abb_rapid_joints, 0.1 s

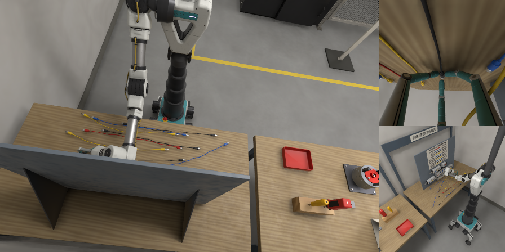R joints 36 -2 -1 45 -47 -94 42, 588 -428 815, -15 -72 -68, 82 -48 33, 18, tips 0 -15 199, 12 8 199, -14 8 199. Torso joints 456. Base. Camera 911 23 1964, -45 7 -89, -10 99 13
MoveAbsJ [36.2,-2.4,-0.6,45.2,-47.4,-93.8,42.5], vmax, fine, tool0;
g_MoveTo 17.8;
Set_thumb [0.0,-15.1,199.0];
Set_index [12.3,8.4,199.3];
Set_middle [-14.0,7.6,199.3];
Set_torso [456.4];
Set_base [0.0,0.0,0.0];

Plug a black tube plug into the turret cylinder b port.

MoveAbsJ [36.3,-2.3,-0.6,44.7,-47.2,-93.4,42.7], vmax, fine, tool0;
g_MoveTo 21.4;
Set_thumb [0.0,-16.5,199.8];
Set_index [16.8,7.0,199.9];
Set_middle [-14.1,7.6,199.2];
